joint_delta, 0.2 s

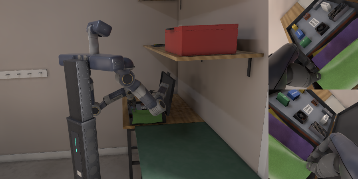R joints 29 46 -54 71 54 -67 -29, 580 -108 119, -2 0 -100, 65 76 -2, 0, tips 15 38 125, 20 51 126, 6 45 62, -10 43 56, -22 41 51. L joints -36 15 -6 98 -34 -100 68, 433 39 118, 1 -4 -100, -82 -57 1, 0, tips 17 -37 126, 17 -50 125, 6 -45 63, -10 -43 56, -22 -42 51. Torso joints 664. Base. Camera -807 -1078 721, 72 65 -25, 66 -75 -4

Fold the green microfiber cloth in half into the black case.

R496501501496500503500501t502514495i500487495m500500500r500500500l500500500 L502501501497502501497500t500483494i502513495m500500500r500500500l500500500 B500500500
